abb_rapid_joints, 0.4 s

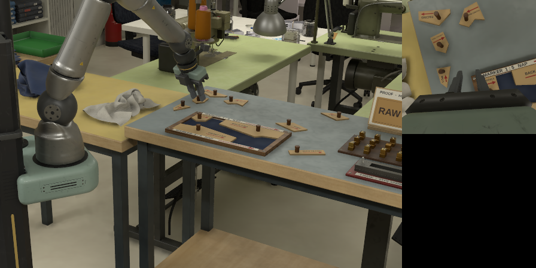R joints 30 19 43 117 -18 26 2, 546 82 66, 37 14 -92, 36 -93 0, 30. Torso joints 454. Base. Camera -418 -1799 768, 43 82 -37, 89 -45 2
MoveAbsJ [30.1,18.8,42.8,117.4,-17.6,26.1,1.9], vmax, fine, tool0;
g_MoveTo 30.2;
Set_torso [454.4];
Set_base [0.0,0.0,0.0];

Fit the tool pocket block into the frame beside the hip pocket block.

MoveAbsJ [14.2,27.6,38.1,106.2,-26.7,29.6,12.4], vmax, fine, tool0;
